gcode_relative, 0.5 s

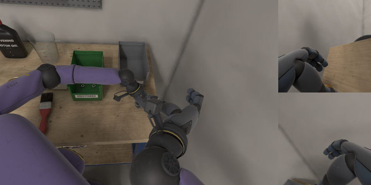R 456 -113 1338, 54 70 -46, 77 -63 -5, 83, tips 17 -11 104, 26 92 107, 7 92 107. L 584 6 961, 20 -4 -98, -6 100 -5, 53, tips 17 -6 106, 26 -74 107, 7 -74 107. Camera 210 -172 1669, 50 30 -81, 64 -76 11

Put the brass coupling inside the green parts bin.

T2 G91 G1 X15.6 Y-2.1 Z0.7 A-0.8 B7.4 C34.5 S52.8
